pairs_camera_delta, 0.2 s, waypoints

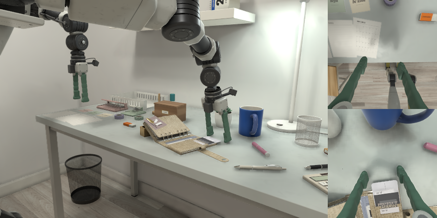R 219 105 1030, 19 92 34, 57 18 -80, 79. L -387 -54 1198, 0 98 22, 65 17 -74, 83. Camera 346, 0 -98 -22

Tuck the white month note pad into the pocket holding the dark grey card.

R: position x=+1 y=+0 z=+0 grip=-40 | L: position x=+0 y=+0 z=+0
